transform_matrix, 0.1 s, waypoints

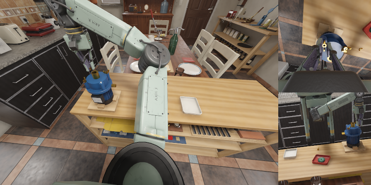R 642 299 231, 0 0 -100, 26 -96 0, 11. Base. Head 5 47. Camera 235 7 490, 68 6 -73, 9 -100 0
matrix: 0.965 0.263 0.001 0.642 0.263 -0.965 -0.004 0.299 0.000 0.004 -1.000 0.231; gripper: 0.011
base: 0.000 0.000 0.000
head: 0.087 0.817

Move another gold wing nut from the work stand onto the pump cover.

matrix: 0.966 0.259 0.001 0.642 0.259 -0.966 -0.003 0.298 0.000 0.003 -1.000 0.222; gripper: 0.000
head: 0.095 0.815
